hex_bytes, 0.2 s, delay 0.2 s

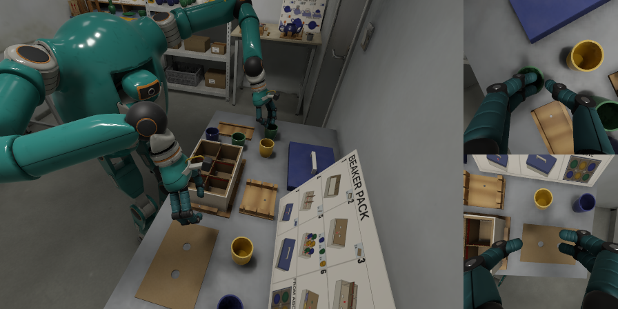R -62 461 325, 36 93 -13, -10 -10 -99, 53, tips 0 -36 133, 12 35 134, -12 35 134. L 172 552 818, 34 92 -18, -66 10 -74, 12, tips 0 15 145, 12 -14 147, -12 -14 146. Base. Camera 645, 2 67 74, 100 -3 0

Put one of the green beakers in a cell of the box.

80080080080080080094A8008008008008008008008008007CE8148C07F580281ADF4800800800800800800800800800800800800
